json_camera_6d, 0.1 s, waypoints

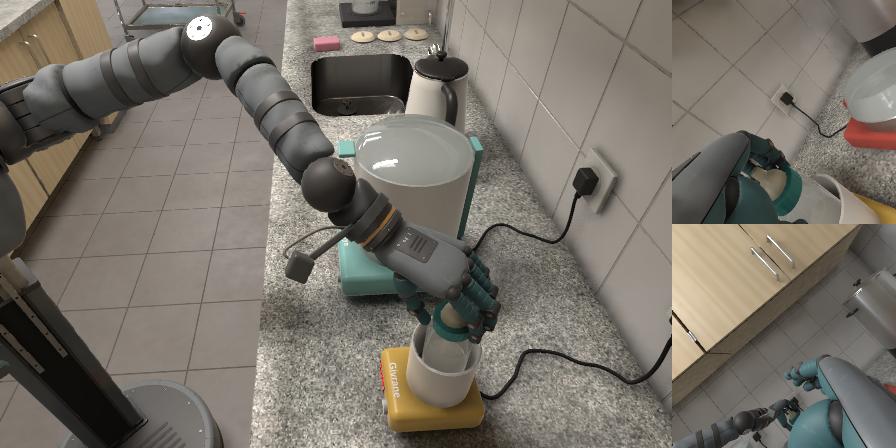R -303 76 358, 66 -54 52, 70 20 -68, 96, tips 15 -12 123, 21 106 124, 4 106 125, -13 107 122, -28 104 102. L 137 120 538, 39 73 56, -75 -11 66, 53, tips 16 -12 124, 21 -80 125, 4 -81 126, -12 -75 122, -28 -76 110. Camera 647, -3 -73 -69
{"right": {"position": [-0.303, 0.076, 0.358], "rotation": [-0.263, -0.814, -0.517, 0.705, 0.204, -0.680], "gripper": 0.096, "thumb": [0.015, -0.012, 0.123], "index": [0.021, 0.106, 0.124], "middle": [0.004, 0.106, 0.125], "ring": [-0.013, 0.107, 0.122], "little": [-0.028, 0.104, 0.102]}, "left": {"position": [0.137, 0.120, 0.538], "rotation": [-0.540, 0.673, -0.506, -0.747, -0.107, 0.656], "gripper": 0.053, "thumb": [0.016, -0.012, 0.124], "index": [0.021, -0.080, 0.125], "middle": [0.004, -0.081, 0.126], "ring": [-0.012, -0.075, 0.122], "little": [-0.028, -0.076, 0.110]}}

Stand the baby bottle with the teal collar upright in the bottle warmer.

{"right": {"position": [-0.304, 0.076, 0.358], "rotation": [-0.264, -0.814, -0.517, 0.704, 0.204, -0.680], "gripper": 0.096, "thumb": [0.015, -0.012, 0.123], "index": [0.021, 0.106, 0.124], "middle": [0.004, 0.106, 0.125], "ring": [-0.013, 0.107, 0.122], "little": [-0.028, 0.104, 0.102]}, "left": {"position": [0.137, 0.115, 0.534], "rotation": [-0.540, 0.672, -0.506, -0.748, -0.107, 0.656], "gripper": 0.060, "thumb": [0.016, -0.007, 0.124], "index": [0.021, -0.085, 0.125], "middle": [0.004, -0.086, 0.126], "ring": [-0.012, -0.081, 0.122], "little": [-0.028, -0.082, 0.110]}}
